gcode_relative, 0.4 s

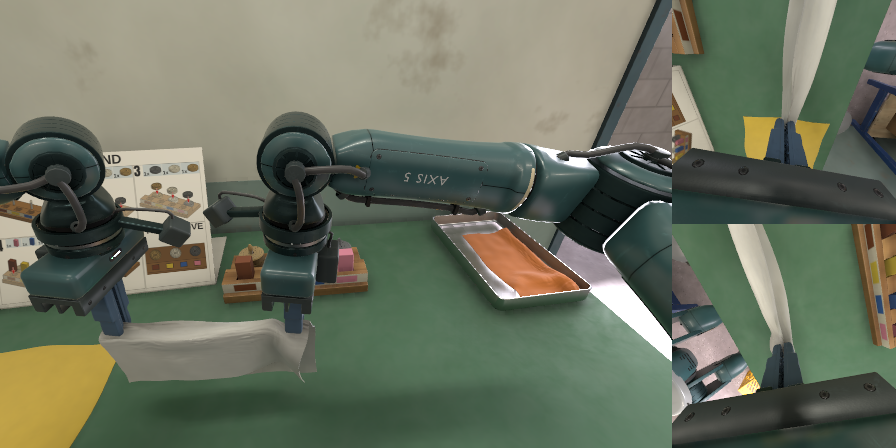R 381 15 177, 2 8 -100, 99 -14 1, 3. L 403 233 173, 0 13 -99, -99 12 1, 3. Base. Head -6 31. Camera 119 -9 472, 85 -9 -52, -10 -99 0

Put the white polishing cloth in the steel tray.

T1 G91 G1 X-0.6 Y-5.4 Z5.7 A0.2 B-0.1 C-0.8 S4.0
T2 G91 G1 X3.0 Y-6.4 Z5.5 A0.8 B-0.1 C-0.8 S0.0
